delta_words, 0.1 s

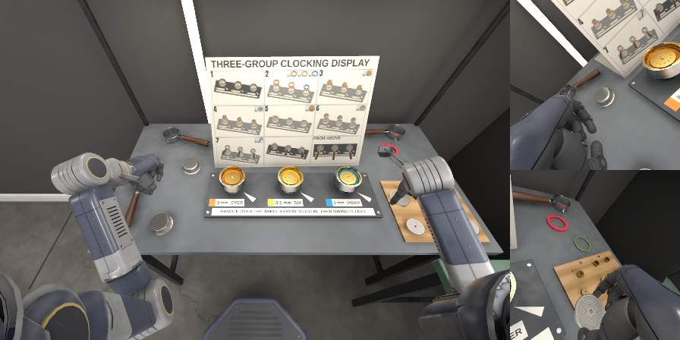R 433 556 320, 1 100 1, 86 -1 51, 31, tips 15 14 124, 15 76 125, 6 44 68, -10 41 61, -21 40 54. L -293 539 350, 0 100 1, -19 1 -98, 4, tips 18 -33 106, 18 -61 108, 7 -43 74, -10 -40 66, -21 -39 60. Base. Head 0 53. Camera 660, 0 80 60, 100 0 0

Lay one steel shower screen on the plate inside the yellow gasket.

R left 51 down 1 away 17 ccw 3 close 15t501505499i500495499m500500501r500500500l500500500 L right 0 tipaway 0 open 1t500500500i500500500m500499500r500500500l500500500 B500500500
